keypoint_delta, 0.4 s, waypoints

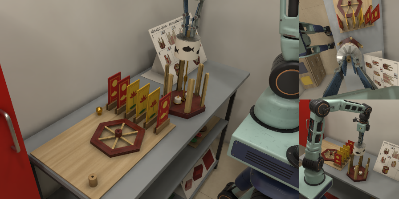R 163 328 984, -1 100 -1, -84 0 54, 17. Base. Camera 1501, 2 55 84, 100 -4 0

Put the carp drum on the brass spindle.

R514572510495500506507500498 B500500500
